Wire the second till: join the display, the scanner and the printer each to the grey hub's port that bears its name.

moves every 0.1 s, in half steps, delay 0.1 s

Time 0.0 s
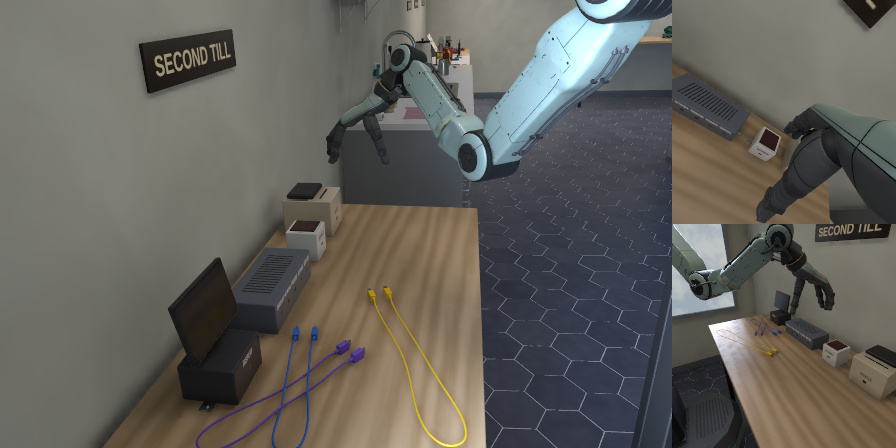C522 R513588586500600500404500529115t519487648i527625649m505626650r484626645e575569511

hold
Rm500498500
Ri497500500m500477498r500488501
Ri495500500m501448482r500451492
Ri493500499m502435455r502429465
Rm502451449r503438437
Rm502478463r503470443
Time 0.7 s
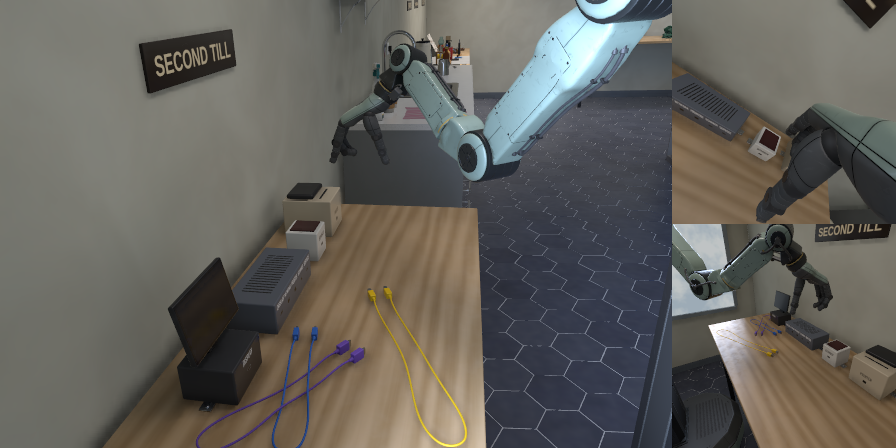C522 R513588586500600500404500529084t519487648i521622650m507558610r485555613e575569511

hold
Rm501498492r500500491
Rm500500494r500500498
R500506500
R500520500e500518500
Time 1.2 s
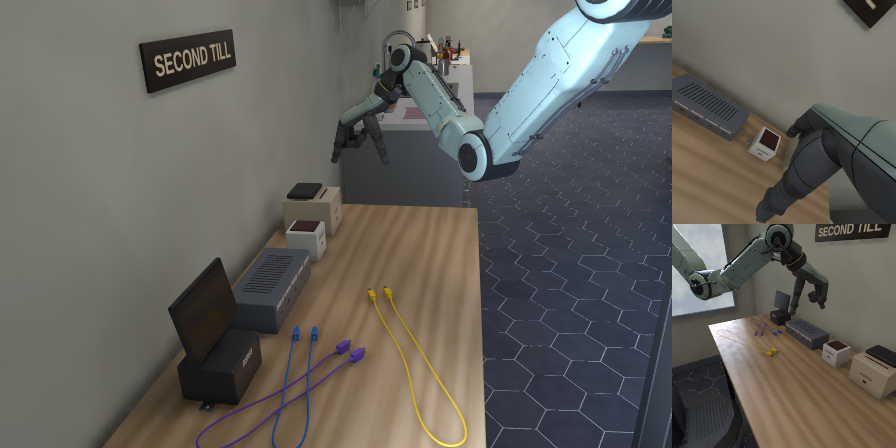C522 R513589586500600500404500529081t520487647i520621650m508553590r486548580e575569511

R500534500e500536500
R500544500e500544500
R500544500e500542500
R500536500e500540500
R500522500e499528503
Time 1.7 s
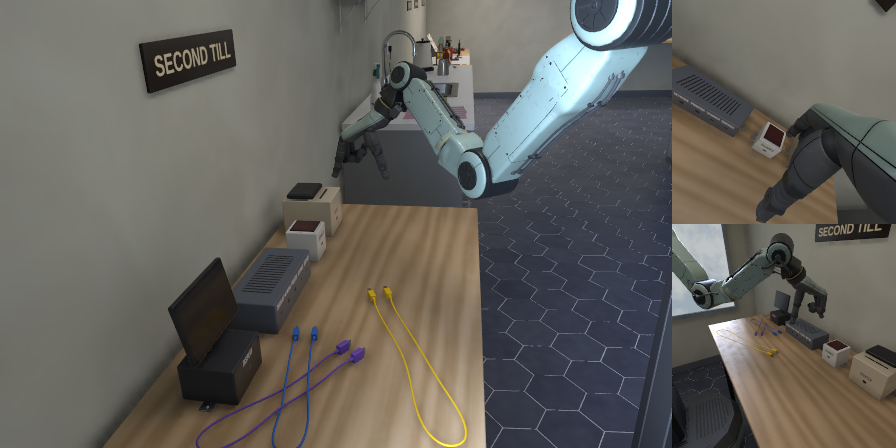C522 R513600586500600500404500529081t520487647i520621650m508553590r486548580e575580511

hold
hold
hold
hold
hold
R494512481498498501500t500503501i499500500
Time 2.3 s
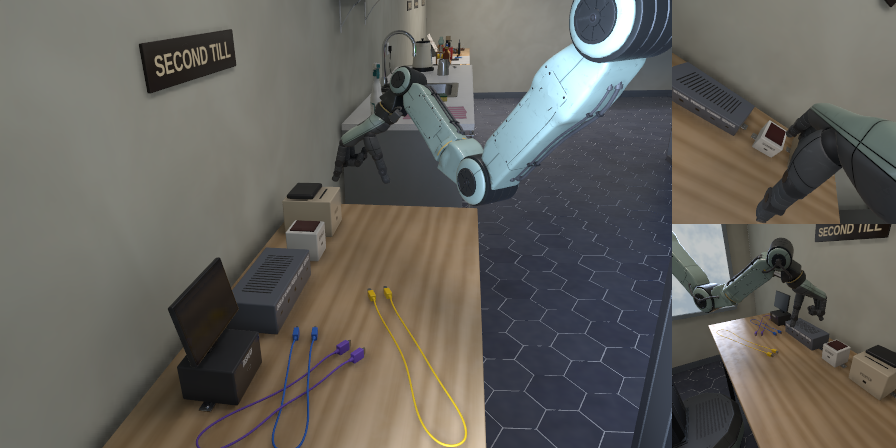C522 R513601586500600500404500529081t520487647i520621650m508553590r486548580e575581511

R486526458497496503500t500505501i500496501
R478538440493496505500t500520504i500481503m500500497r500500497
R473546427492494506500t500501500i500499500m500499500r500500499
R471554419492492508500t500499500i500500499
R470556417492492508500t500497498i500503498m500500501r500500502
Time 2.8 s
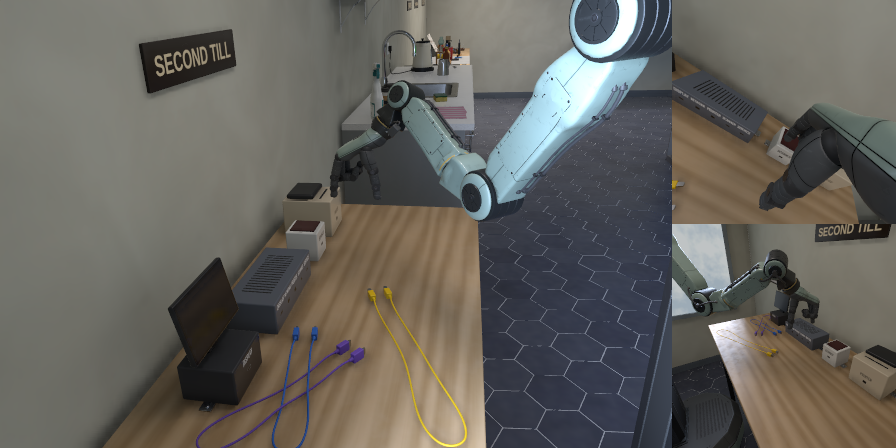C522 R508610571496600495403497525066t520497650i520611652m508552589r486548578e576590499

R470556417492492506500t500505499i500494499r500500501
R470556415490492507500t500510499i500491499
R470556415490492507500t500510500i500490499
R470556415490492507500t500510500i500490493
R470556415490494507500t500509498i501489488
